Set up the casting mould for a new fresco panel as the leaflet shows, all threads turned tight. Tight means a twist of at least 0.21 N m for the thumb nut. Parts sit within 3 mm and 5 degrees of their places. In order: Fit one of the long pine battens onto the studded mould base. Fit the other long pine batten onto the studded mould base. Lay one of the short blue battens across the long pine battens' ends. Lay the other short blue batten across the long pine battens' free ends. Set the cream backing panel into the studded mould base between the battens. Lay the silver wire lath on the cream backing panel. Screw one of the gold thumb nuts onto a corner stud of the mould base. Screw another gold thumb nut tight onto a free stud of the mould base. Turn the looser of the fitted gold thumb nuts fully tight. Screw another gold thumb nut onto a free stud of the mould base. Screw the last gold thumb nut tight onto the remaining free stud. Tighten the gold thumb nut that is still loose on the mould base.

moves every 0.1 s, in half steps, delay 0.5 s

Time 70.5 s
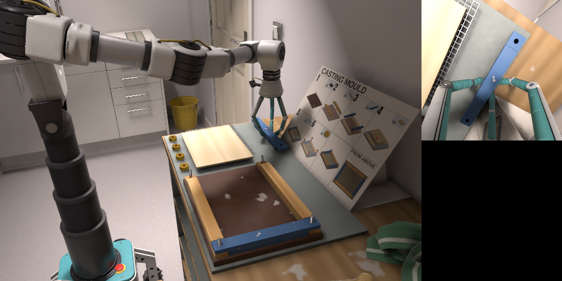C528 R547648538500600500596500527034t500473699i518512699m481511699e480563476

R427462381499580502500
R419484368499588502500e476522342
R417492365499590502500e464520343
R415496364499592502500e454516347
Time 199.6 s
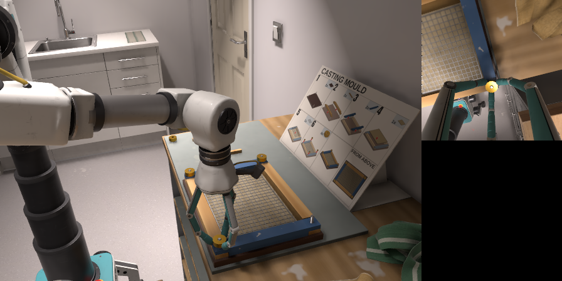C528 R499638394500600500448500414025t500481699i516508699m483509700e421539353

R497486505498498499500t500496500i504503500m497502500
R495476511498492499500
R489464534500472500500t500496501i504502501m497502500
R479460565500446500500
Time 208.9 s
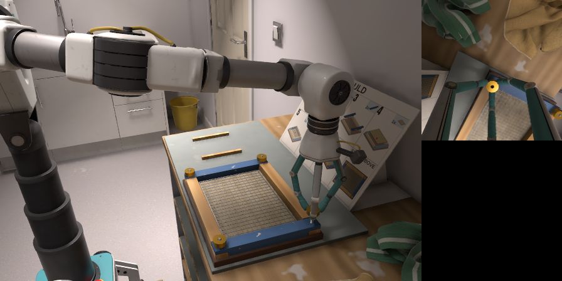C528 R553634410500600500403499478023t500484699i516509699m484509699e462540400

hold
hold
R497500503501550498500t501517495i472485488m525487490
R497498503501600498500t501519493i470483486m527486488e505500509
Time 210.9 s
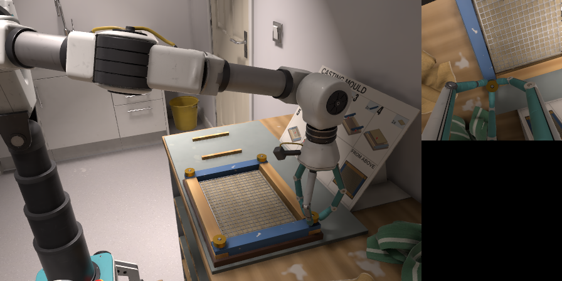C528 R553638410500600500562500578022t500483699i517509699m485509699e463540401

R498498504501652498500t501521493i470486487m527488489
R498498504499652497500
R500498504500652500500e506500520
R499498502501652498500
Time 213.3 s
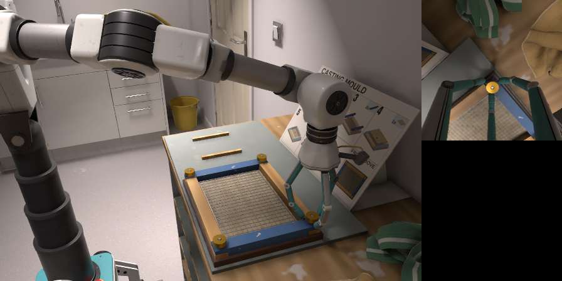C528 R553638410500600499420499440036t500475700i521513700m479512699e465534406

R495496502500452500500
R495494502500402500500
R493496501500362500500e498518495
R494494499500352500500
R496494500500350500500
R496494500500350500500e501516503
R496496500500350500500
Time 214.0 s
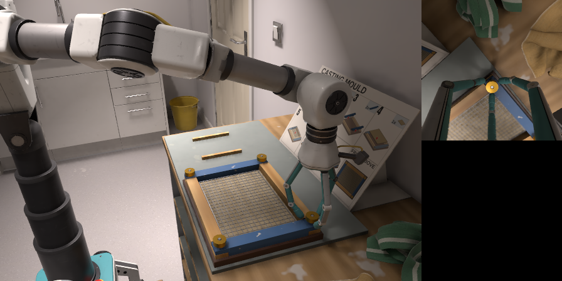C528 R553638410500600499423499436037t500475700i521513700m479513699e465534405

R495496502500350500500
R495496502500350500500
R495496502499350502500e502516510
R496496500499348502500
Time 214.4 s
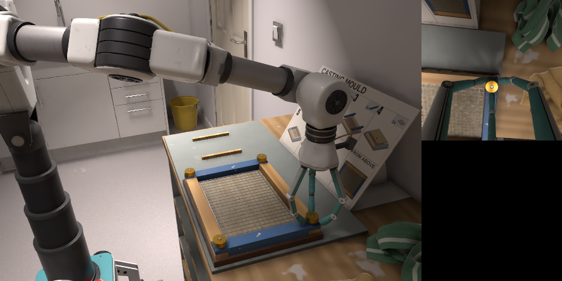C528 R552638410500600499495499400037t500475700i521513700m479513699e464535403

R497496503500348500500
R495494502500348500500e504514506
R496496500500350500500
R495496502500350500500
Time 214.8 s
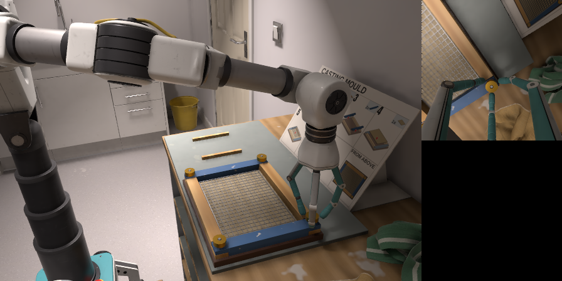C528 R552638410500600500574499433037t500475700i521513700m479513699e463537401

R497496503500350500500e502516510
R495496502500350500500
R496496500498350499500e505512509
R495496502498350499500
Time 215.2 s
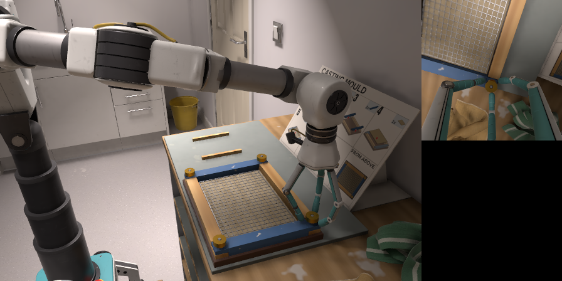C528 R552638410500600500599500516037t500475700i521513700m479513699e463539401

R495496502500348500500e504510511
R495496502500348500500
R495496502500350500500
R497496503498350499500e506510511
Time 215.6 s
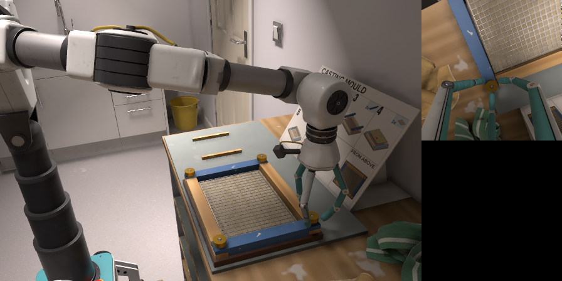C528 R553638410500600500550500587037t500475700i521513700m479513699e463540401

R497496503500350500500
R495496502500348500500
R495496502500356500500t500503500i498498500m502499500e501512507
R496496500498396499500t500505500i496497500m504497500
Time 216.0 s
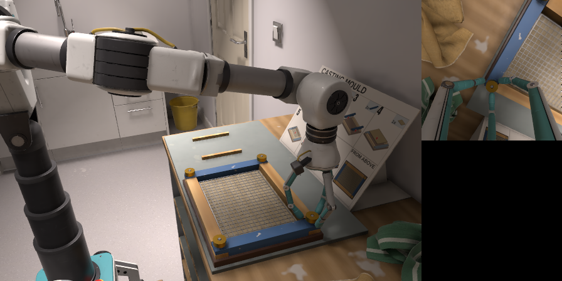C528 R552638410500600500464500593037t500475700i521513700m479513699e463541400

R496496500498442499500t500505500i496497500
R495496502500478500500t500505500i495498500m504498500
Rt500501500i498499500m501499500
Rt500507497i490494496m509495497
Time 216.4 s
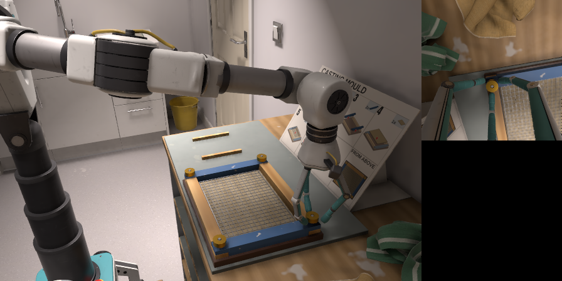C528 R553638410500600500405500531037t500475700i521513700m479513699e463542400

Rt500513495i483490493m516491494
Rt500514495i483490493m517491494
R497496503500508500500t500512496i485491494m515492494
R497494503500550500500m514492495
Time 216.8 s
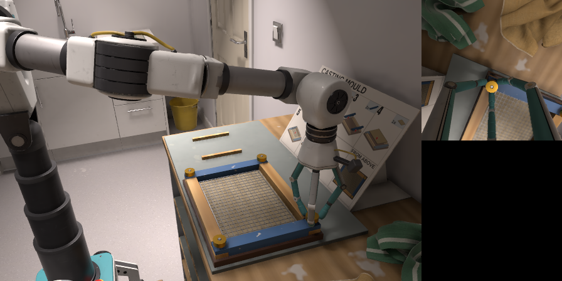C528 R552638410500600499401500484027t500481700i518510700m482510699e462542400

R495494502501598498500e507500510
R495494502499634497500i483491494m514490495
R495494502499648497500
R495496502500650500500e505502513
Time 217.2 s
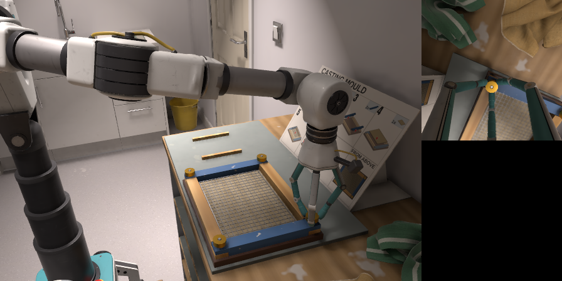C528 R552638410500600500401500484023t500483699i516509699m484509699e462542400

R497496503500652500500m514489494
R497494503500652500500
R497494503500652500500e506500516
R497496503501652498500t500514495i479490492m516487493
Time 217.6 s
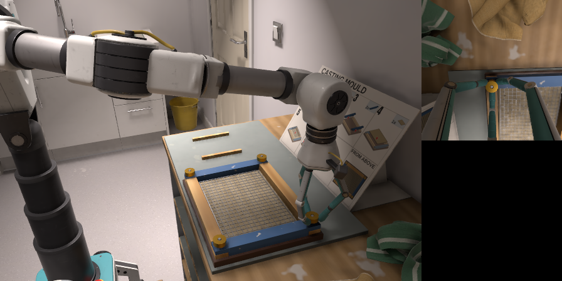C528 R552638410500600500408500538023t500483698i517509699m485510699e462542400

R497494503501652498500t500513496i482491493m514489494
R495494502498652499500t500514496i480490493m515488494e505498513
R496494500500650500500t500517494i478489491m518486492
R497494503500650500500t500515496i480490493m515487494
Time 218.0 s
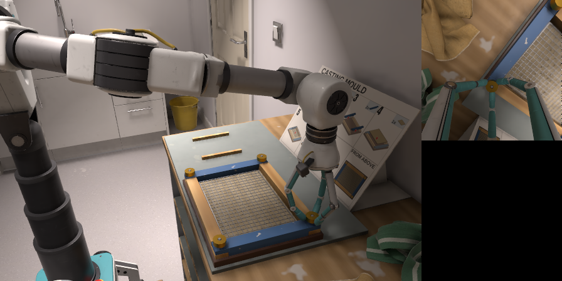C528 R552638410500600500472500596023t500483698i517509699m485510699e463541400

R496496500500652500500t500513496i482491493m514488494e505500518
R496496500500652500500t500515496i481490493m515488494
R496496500500652500500t500514496i483491494m514489495
R496496500498652499500t500513496i484491494e504500515
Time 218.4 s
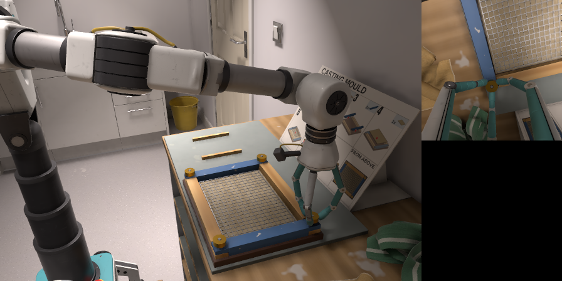C528 R552638410500600500557500582023t500482699i516509699m485510698e463540400

R496496500498652499500
R495496502498652499500i485491494m513490494e506496516
R495496502501652498500t500513496
R495496502501652498500
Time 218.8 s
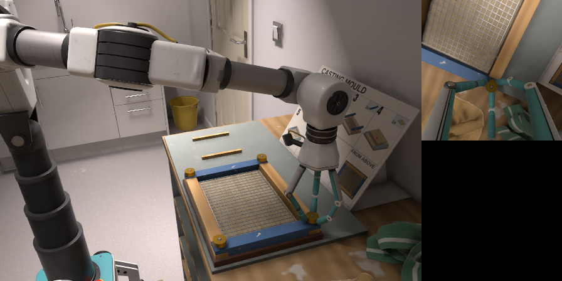C528 R552638410500600500600500507023t500482699i516509699m484509699e463539402

R495494502501652498500e505496513
R495496502500652500500
R495496502500650500500
R495496502500650500500i484491494m514489494e507502519
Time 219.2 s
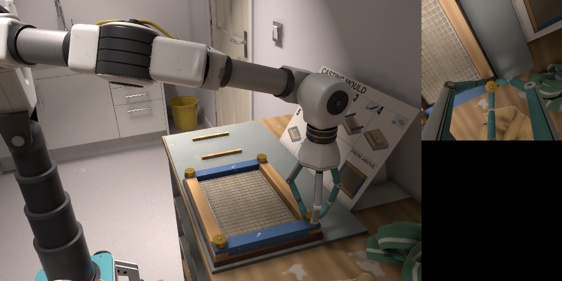C528 R553638410500600499568500426023t500482699i516508699m484509699e464538403

R495494502498644499500t500510497i488493496m511491496
R495494502498606499500t500503499i496498499m504497499
R495494502498560499500t500499500i501500500m499500500
R495496502i501500500m499500500
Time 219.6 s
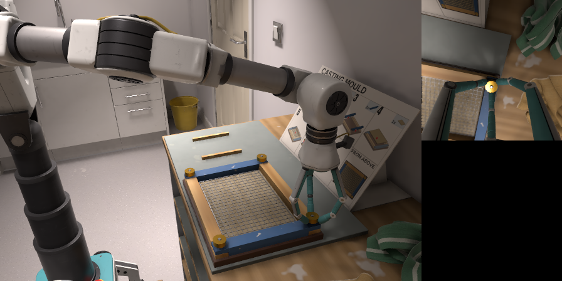C528 R553638410500600500485500401023t500482699i516509699m484509698e464536403

R495496502500506500500t500498500i501501500m498500500
Rt500498500i501501500m498500500
Rt500497500i502502500m497501500
Rm498501500
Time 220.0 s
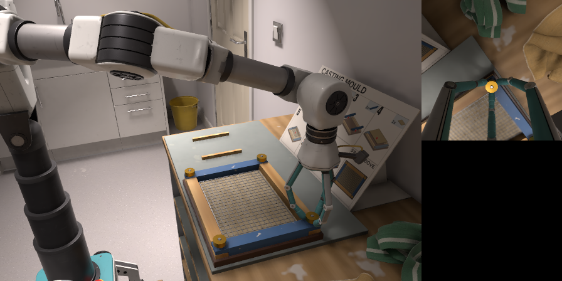C528 R552638410500600499421500438025t500482699i517509699m484510699e465534404

R496496500500492500500t500498500i502501500
R496496500500450500500t500498500i502501500e502510510
R496496500500402500500m499501500
R495494502500366500500
